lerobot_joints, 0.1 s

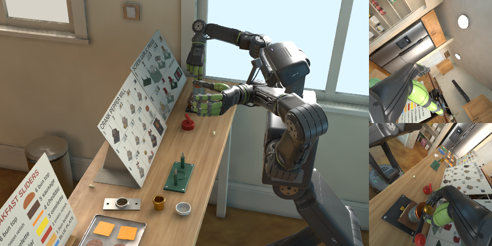R joints 123 71 -123 58 136 -102 -99, 407 -509 159, 0 0 -100, 3 100 0, 23, tips 15 27 124, 24 65 125, 7 65 126, -10 40 66, -22 39 60. L joints 9 146 53 140 -109 109 16, 321 251 536, 98 12 17, 13 -99 -9, 96, tips 15 12 123, 21 -106 124, 4 -106 125, -13 -107 122, -28 -104 102. Torso joints 396. Base. Camera 156 1522 1291, 13 -82 -56, -99 -16 1
{"right_j1.pos": 123.1, "right_j2.pos": 71.4, "right_j3.pos": -122.8, "right_j4.pos": 58.1, "right_j5.pos": 135.9, "right_j6.pos": -102.1, "right_j7.pos": -98.6, "right_grip.pos": 24, "right_thumb_x.pos": 15.1, "right_thumb_y.pos": 27.1, "right_thumb_z.pos": 124.5, "right_index_x.pos": 24.4, "right_index_y.pos": 64.6, "right_index_z.pos": 125.4, "right_middle_x.pos": 6.7, "right_middle_y.pos": 65.2, "right_middle_z.pos": 126.1, "right_ring_x.pos": -9.7, "right_ring_y.pos": 40.1, "right_ring_z.pos": 65.9, "right_little_x.pos": -21.5, "right_little_y.pos": 39.5, "right_little_z.pos": 59.6, "left_j1.pos": 8.7, "left_j2.pos": 146.4, "left_j3.pos": 52.8, "left_j4.pos": 139.9, "left_j5.pos": -108.7, "left_j6.pos": 109.3, "left_j7.pos": 16.0, "left_grip.pos": 100, "left_thumb_x.pos": 15.0, "left_thumb_y.pos": 12.0, "left_thumb_z.pos": 123.1, "left_index_x.pos": 21.1, "left_index_y.pos": -105.7, "left_index_z.pos": 124.2, "left_middle_x.pos": 4.0, "left_middle_y.pos": -106.2, "left_middle_z.pos": 125.3, "left_ring_x.pos": -12.6, "left_ring_y.pos": -106.9, "left_ring_z.pos": 121.5, "left_little_x.pos": -28.1, "left_little_y.pos": -104.4, "left_little_z.pos": 102.2, "t1.pos": 396.1, "forward.pos": 0.0, "left.pos": 0.0, "turn_left.pos": 0.0}

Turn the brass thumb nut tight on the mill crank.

{"right_j1.pos": 127.3, "right_j2.pos": 78.4, "right_j3.pos": -121.5, "right_j4.pos": 66.8, "right_j5.pos": 131.1, "right_j6.pos": -93.1, "right_j7.pos": -80.8, "right_grip.pos": 8, "right_thumb_x.pos": 15.1, "right_thumb_y.pos": 33.1, "right_thumb_z.pos": 122.5, "right_index_x.pos": 23.4, "right_index_y.pos": 63.6, "right_index_z.pos": 124.4, "right_middle_x.pos": 5.7, "right_middle_y.pos": 61.2, "right_middle_z.pos": 124.1, "right_ring_x.pos": -9.8, "right_ring_y.pos": 40.2, "right_ring_z.pos": 65.3, "right_little_x.pos": -21.4, "right_little_y.pos": 39.5, "right_little_z.pos": 59.6, "left_j1.pos": 8.6, "left_j2.pos": 146.6, "left_j3.pos": 52.9, "left_j4.pos": 139.8, "left_j5.pos": -108.5, "left_j6.pos": 109.3, "left_j7.pos": 16.0, "left_grip.pos": 100, "left_thumb_x.pos": 15.0, "left_thumb_y.pos": 11.9, "left_thumb_z.pos": 123.1, "left_index_x.pos": 21.1, "left_index_y.pos": -105.6, "left_index_z.pos": 124.2, "left_middle_x.pos": 4.0, "left_middle_y.pos": -106.2, "left_middle_z.pos": 125.3, "left_ring_x.pos": -12.6, "left_ring_y.pos": -106.9, "left_ring_z.pos": 121.5, "left_little_x.pos": -28.1, "left_little_y.pos": -104.4, "left_little_z.pos": 102.2, "t1.pos": 396.1, "forward.pos": -0.1, "left.pos": -0.1, "turn_left.pos": 0.0}
